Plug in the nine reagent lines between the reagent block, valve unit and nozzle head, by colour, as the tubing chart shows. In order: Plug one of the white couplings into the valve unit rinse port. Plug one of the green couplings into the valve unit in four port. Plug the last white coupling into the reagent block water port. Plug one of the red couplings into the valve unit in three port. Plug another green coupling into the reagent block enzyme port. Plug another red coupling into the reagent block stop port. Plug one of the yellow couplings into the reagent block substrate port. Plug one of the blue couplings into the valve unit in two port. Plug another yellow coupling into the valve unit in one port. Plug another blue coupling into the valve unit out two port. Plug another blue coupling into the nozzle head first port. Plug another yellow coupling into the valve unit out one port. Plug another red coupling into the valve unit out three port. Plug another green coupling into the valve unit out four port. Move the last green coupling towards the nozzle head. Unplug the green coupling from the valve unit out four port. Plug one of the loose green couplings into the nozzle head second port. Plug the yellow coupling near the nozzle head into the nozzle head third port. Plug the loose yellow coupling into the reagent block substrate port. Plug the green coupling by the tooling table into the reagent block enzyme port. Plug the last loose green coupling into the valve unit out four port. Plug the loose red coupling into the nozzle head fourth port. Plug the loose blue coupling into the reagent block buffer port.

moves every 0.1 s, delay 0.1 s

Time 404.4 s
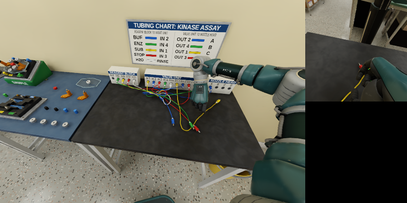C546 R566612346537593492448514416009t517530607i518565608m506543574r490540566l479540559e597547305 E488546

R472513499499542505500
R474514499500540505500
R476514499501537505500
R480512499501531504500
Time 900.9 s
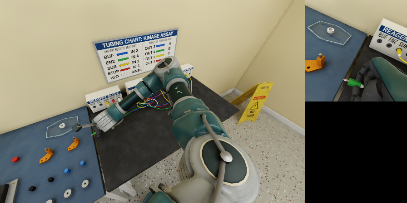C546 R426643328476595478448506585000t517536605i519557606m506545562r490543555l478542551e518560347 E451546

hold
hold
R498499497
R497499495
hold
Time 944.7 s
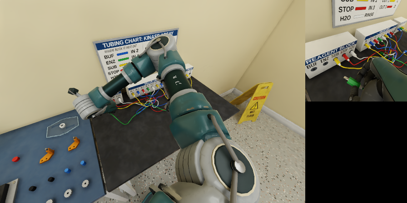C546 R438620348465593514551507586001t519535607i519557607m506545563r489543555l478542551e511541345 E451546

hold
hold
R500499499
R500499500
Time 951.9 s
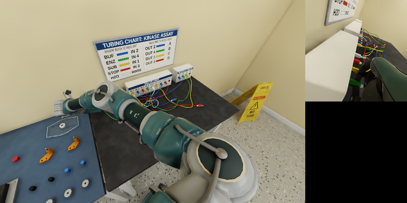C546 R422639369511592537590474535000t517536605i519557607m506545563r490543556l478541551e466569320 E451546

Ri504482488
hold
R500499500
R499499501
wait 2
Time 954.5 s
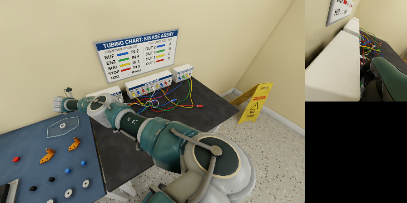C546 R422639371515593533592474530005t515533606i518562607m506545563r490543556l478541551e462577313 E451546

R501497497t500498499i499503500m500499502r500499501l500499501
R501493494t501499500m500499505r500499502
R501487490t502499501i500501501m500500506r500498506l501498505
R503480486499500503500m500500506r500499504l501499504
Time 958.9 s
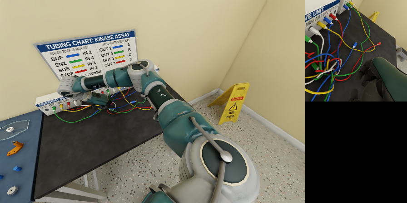C546 R432627361486599501590513542010t517529607i518565608m506543574r490540566l478539559e496559341 E452546

E581500
E589500
E575500
hold
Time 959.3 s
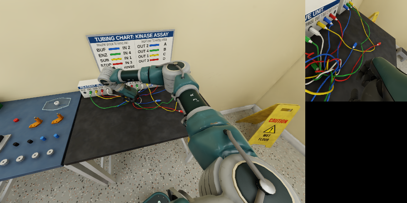C546 R479626377487599506599513510010t517529607i518565608m506543574r490540566l478539559e533559336 E472546

hold
hold
hold
hold
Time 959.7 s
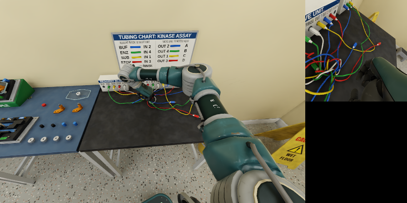C546 R491626379487599507599513502010t517529607i518565608m506543574r490540566l478539559e540559334 E476546

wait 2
R506506499496495502500
R512512501492490504500
R515515502490488504500
R514514502490487504500
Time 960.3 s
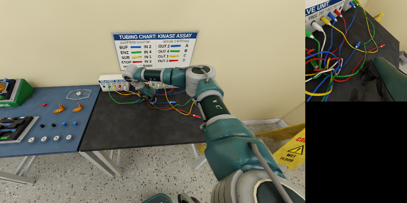C546 R494631379483598495598518512010t517529607i518565608m506543574r490540566l478539559e545561334 E476546

R514515501490487503500
R514515501490487503500
R514515501490487503500
R513514502491488502500
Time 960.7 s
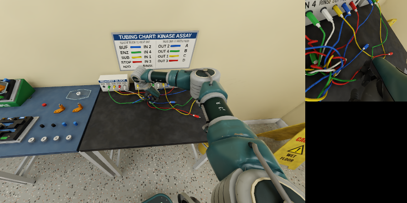C546 R501637380481595477593526527010t517529607i518565608m506543574r490540566l478539559e549564333 E476546

R508508500494492501500
R502502499
hold
hold
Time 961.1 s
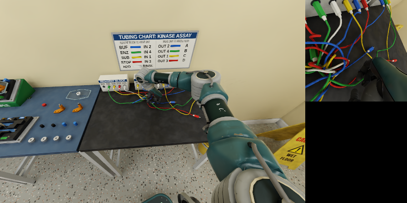C546 R503640380481594470590528532010t517529607i518565608m506543574r490540566l478539559e549565333 E476546

hold
R501498498500498494500
R502497497499495489500
R501496496499493487500
R502496496500494487500
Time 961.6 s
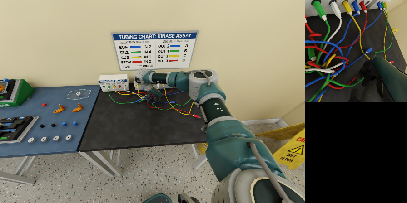C546 R504639379492595469591519536010t517529607i518565608m506543574r490540566l478539559e545564333 E476546

R502497496500494486500
R502498496500494486500
R502498496500495486500
R502497496500495487500
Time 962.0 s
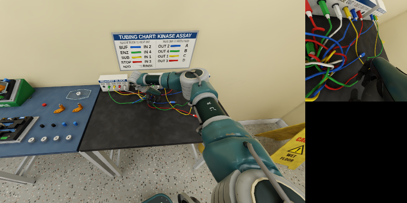C546 R506638378514594469590501544010t517529607i518565608m506543574r490540566l478539559e537564333 E476546

R502497496500495487500e479498500
R502497496500496488500e480494499
R501497497501498492500
hold
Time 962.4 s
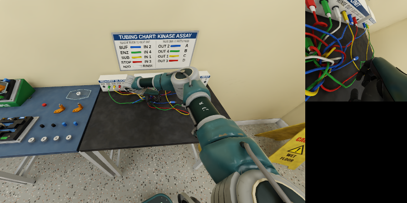C546 R507637377532590470586486550010t517529607i518565608m506543574r490540566l478539559e531562333 E476546

hold
hold
hold
hold
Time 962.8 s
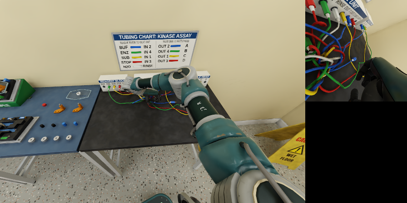C546 R508637377533590471585485550010t517529607i518565608m506543574r490540566l478539559e531562333 E476546

R499500498
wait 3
R490491503501500504500
R481483507502501509500
R478479509503502511500
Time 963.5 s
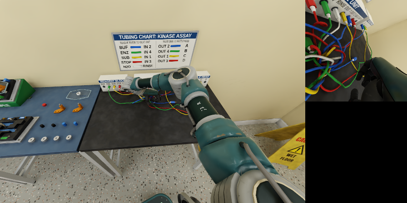C546 R505635378530591471586488550010t517529607i518565608m506543574r490540566l478539559e530561333 E476546

R478479509503502511500
R478480509503502511500
R478479509503502511500
R479480509503503511500
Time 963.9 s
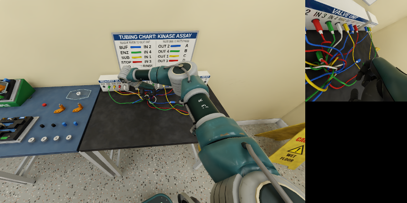C546 R495627383513596474588500547010t517529607i518565608m506543574r490540566l478539559e528556333 E476546

R479481509504503511500
R483487512504503512500
R487494514504503514500
R491498516503503514500
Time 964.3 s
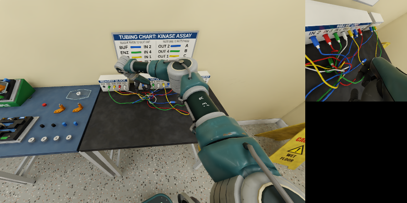C546 R486620388496598479589513543010t517529607i518565608m506543574r490540566l478539559e528554333 E476546

R491498516503503515500
R490498515504504515500
R491498514504504514500
R494498508502503508500
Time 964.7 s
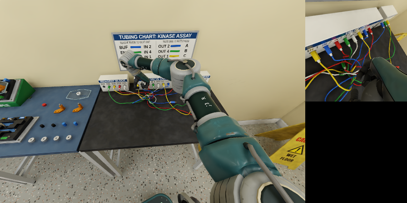C546 R481620396474595484587530539010t517529607i518565608m506543574r490540566l478539559e530555333 E476546

R498499502501501503500
hold
hold
Rt501500500
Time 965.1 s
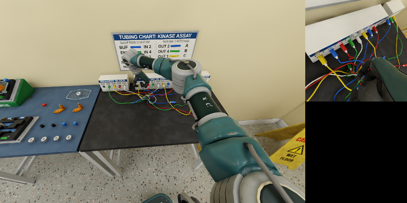C546 R480620398469594486586534539010t517529607i518565608m506543574r490540566l478539559e531556333 E476546

Rt513506502i499505503m500500505r500500501
Rt535522500i497537509m498511532r500500517l501499506
Rt545540489i503560502m497554551r496527548l496508530
Rt534553475i506561489m498598528r493579545l487542544
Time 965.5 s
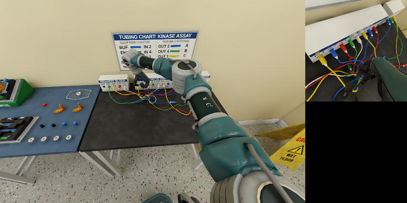C546 R480620398469594486586534539015t552549608i516601618m504557610r490541589l481539570e531556333 E476546

Rt507553467i510541481m500596493r493598514l478575523
Rt489538474i507517489r497575483l485569498
Rt489519486i504505495m501511492r500523488l494534488
R499499498t495504499i502496503m501490507r500503497l499509493
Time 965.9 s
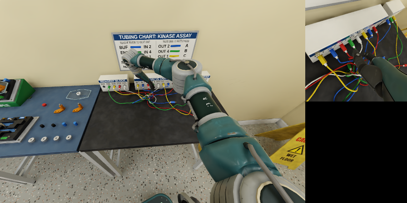C546 R480620398469594486586534539028t558602574i526640601m504650606r483639603l459614593e531556333 E476546

Rt497493509i502490508m500445521r501477513l500495503
Rt491485516i502479516m501403494r504426509l507461512
Rt482480517i502476516m501409453r507404471l517427492
Rt481484511m498451440r506431444l517434461
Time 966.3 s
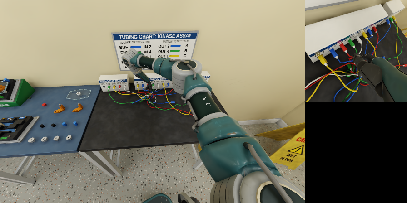C546 R480620398469594486586534539000t548589590i528620616m505550603r487562612l461569603e530556333 E476546

Rt485493503i501491505m499490462r503475451l518467455
Rt493497501i500496502m501500488l506495474
Rt498497501m501500496r500500495l499500489
R500500498r500500498l499501495
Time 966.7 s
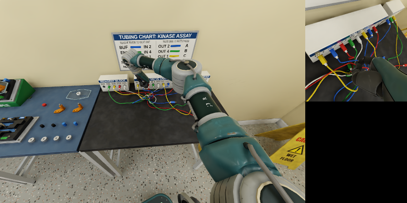C546 R480620398469594486586534539000t533581594i529610621m505540565r490537563l478537558e530556333 E476546

R500502498m500500499r500501496l500501496
R500504498
R500505498t499499500
R499505498
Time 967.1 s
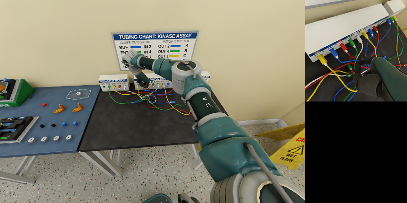C546 R480621398469594486586534539000t533578595i529610621m505540564r490538559l478538554e530557333 E476546

R499505498
R500505499
R500505499
R499505498
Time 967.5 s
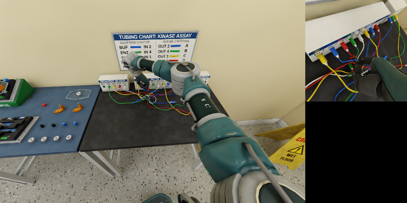C546 R480624398469594486586534538000t532578595i529610621m505540564r490538559l478538554e530558333 E476546

R499505498
R500505498
R500505498
R500505498
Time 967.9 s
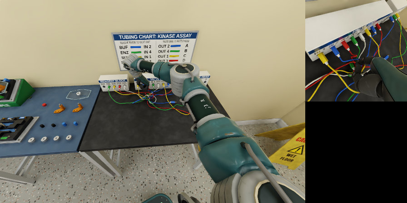C546 R480626398469594486586534539000t532578595i529610621m505540564r490538559l478538554e530559333 E476546

R500505498
R500505499
R500505499
R499505498
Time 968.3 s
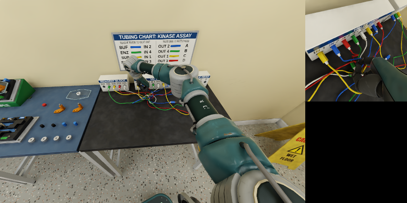C546 R480629398469594486586534539000t532578595i529610621m505540564r490538559l478538554e529560333 E476546

R500505498
R500505498
R500505499
R500505498
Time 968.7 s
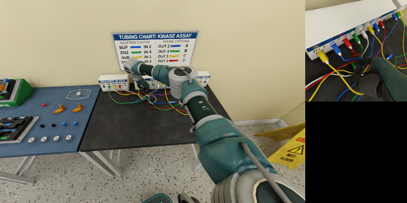C546 R480632398469594486586534539000t532578595i529610621m505540564r490538559l478538554e529562333 E476546

R500505498
R500505498
R500504499
R500504499
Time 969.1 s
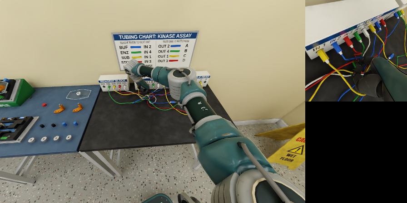C546 R480634398469594486586534539000t532578595i529610621m505540564r490538559l478538554e528563333 E476546

R499504498
hold
hold
hold
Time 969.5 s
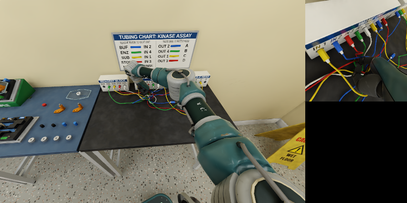C546 R480635398469594486586534539000t532578595i529610621m505540564r490538559l478538554e528564333 E476546

hold
R502499499
R503499499
R504500499
R504500499
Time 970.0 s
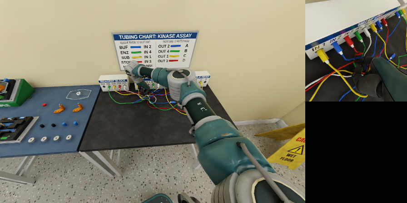C546 R481635398469594486586534539000t532578595i529610621m505540564r490538559l478538554e529564333 E476546

R505500499
R504500499
R504500499
R503501498
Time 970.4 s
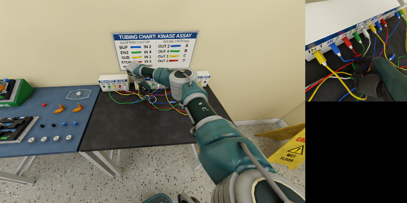C546 R482636398469594486586534539000t532578595i529609621m505540564r490538559l478538554e530564333 E476546

R502502498i500501500
R502502498
R503502498
R503502498
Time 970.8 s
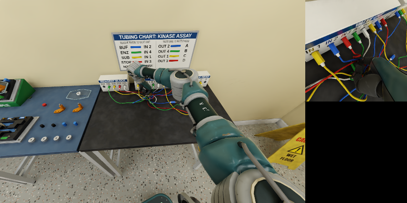C546 R484637398469594486586534539000t532578595i529609622m505540564r490538559l478538554e531564333 E476546

R502502499
R501503499i499503499
R501503499
R501503499
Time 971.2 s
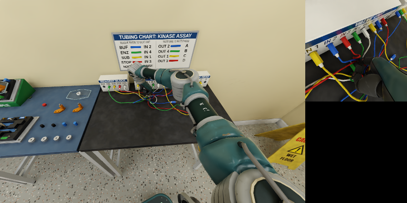C546 R484638399469594486586534539000t532578595i529609622m505540564r490538559l478538554e531565333 E476546

R500502499
hold
Ri499503499
hold
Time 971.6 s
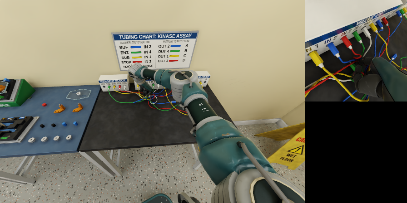C546 R484639399469594486586534539000t532578595i529609622m505540564r490538559l478538554e531565333 E476546

hold
Ri500503499
R500501498
R499502499
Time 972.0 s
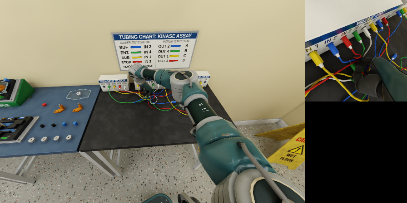C546 R484639399469594486586534539000t532578595i529610622m505540564r490538559l478538554e531565333 E476546

R497503499
R495502499
R494501499i500501499
R495500500
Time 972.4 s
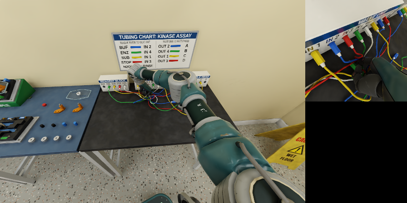C546 R483640399469594486586534539000t532578595i528612621m505540564r490538559l478538554e528566333 E476546

R494500499i500500499
R494500499
R494500499i501499500
R494500499
